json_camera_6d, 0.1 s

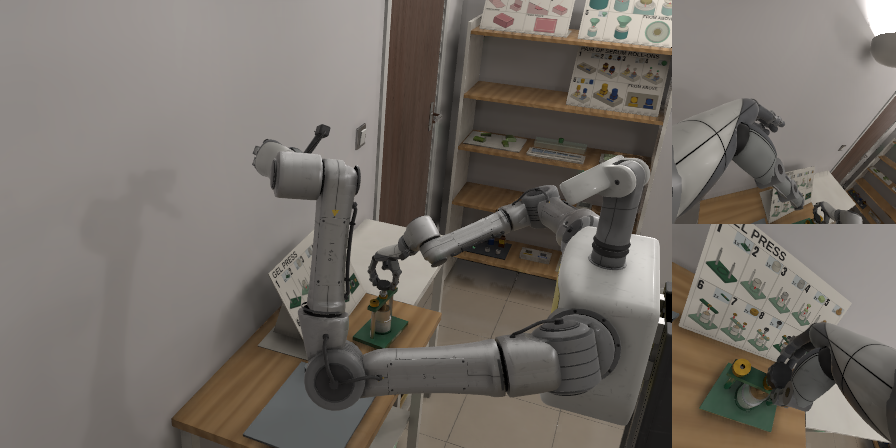R 147 180 2069, -2 90 44, -79 -28 55, 39, tips 14 23 134, 26 79 136, 7 79 136, -11 45 64. L -75 -123 1342, 38 6 92, 85 38 -37, 104, tips 9 10 133, 25 -112 135, 7 -113 135, -11 -113 131. Base. Camera 1252, 3 -90 -44
{"right": {"position": [0.147, 0.180, 2.069], "rotation": [-0.616, 0.335, -0.713, -0.788, -0.282, 0.547], "gripper": 0.039, "thumb": [0.014, 0.023, 0.134], "index": [0.026, 0.079, 0.136], "middle": [0.007, 0.079, 0.136], "ring": [-0.011, 0.045, 0.064]}, "left": {"position": [-0.075, -0.123, 1.342], "rotation": [0.373, -0.923, -0.094, 0.847, 0.380, -0.371], "gripper": 0.104, "thumb": [0.009, 0.010, 0.133], "index": [0.025, -0.112, 0.135], "middle": [0.007, -0.113, 0.135], "ring": [-0.011, -0.113, 0.131]}, "base": [0.000, 0.000, 0.000]}

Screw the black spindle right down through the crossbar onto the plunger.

{"right": {"position": [0.146, 0.181, 2.069], "rotation": [-0.921, 0.158, -0.357, -0.390, -0.415, 0.822], "gripper": 0.024, "thumb": [0.013, 0.029, 0.133], "index": [0.025, 0.073, 0.135], "middle": [0.007, 0.074, 0.134], "ring": [-0.011, 0.046, 0.062]}, "left": {"position": [-0.075, -0.122, 1.342], "rotation": [0.372, -0.923, -0.096, 0.848, 0.380, -0.370], "gripper": 0.104, "thumb": [0.009, 0.010, 0.133], "index": [0.025, -0.112, 0.135], "middle": [0.007, -0.113, 0.135], "ring": [-0.011, -0.113, 0.131]}, "base": [0.000, 0.000, 0.000]}
